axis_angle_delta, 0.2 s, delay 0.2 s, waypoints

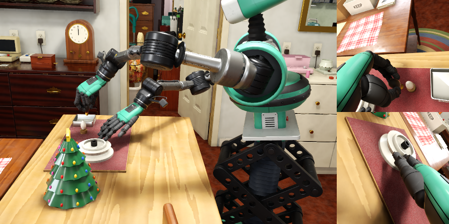R 495 164 22, 10 -1 -99, 58 81 5, 29, tips 56 104 74, 26 144 96, 4 153 102, -18 145 97, -40 123 85. L 664 155 125, 15 -17 -97, -66 -75 3, 12, tips 14 -33 123, 24 -60 125, 6 -62 125, -10 -43 56, -22 -42 50. Base. Camera 56 1198 545, 25 -91 -34, -96 -28 4

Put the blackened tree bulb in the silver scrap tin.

right position: -0.1 -0.2 -1.0; rotation: -0.72 0.69 -0.01 3.5; gripper: 1.4; thumb: 0.0 0.0 0.0; index: 0.0 0.1 -0.1; middle: 0.3 -1.7 1.5; ring: 0.0 0.0 0.0; little: 0.0 0.1 0.0
left position: 5.1 -6.9 -3.0; rotation: -0.34 -0.20 -0.92 37.1; gripper: 0.0; thumb: 0.3 -2.8 -1.2; index: -0.2 1.3 -0.6; middle: 0.0 1.4 -0.7; ring: 0.0 0.0 0.0; little: 0.1 0.1 0.1
base: 0.0 0.0 0.0
